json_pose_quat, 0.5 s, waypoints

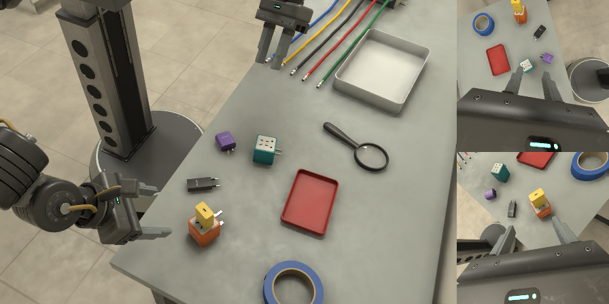R 462 -535 124, 38 58 -72, 75 -65 -12, 76. L 517 -165 231, -1 -55 -83, -87 42 -27, 39. Camera 716 -795 740, -25 57 -78, 89 45 3
{"right": {"position": [0.462, -0.535, 0.124], "rotation": [0.205, -0.851, -0.368, -0.313], "gripper": 0.076}, "left": {"position": [0.517, -0.165, 0.231], "rotation": [0.149, 0.480, -0.828, 0.248], "gripper": 0.039}}

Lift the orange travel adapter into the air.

{"right": {"position": [0.504, -0.537, 0.075], "rotation": [0.265, -0.733, -0.479, -0.404]}, "left": {"position": [0.519, -0.192, 0.231], "rotation": [0.192, 0.618, -0.691, 0.322]}}
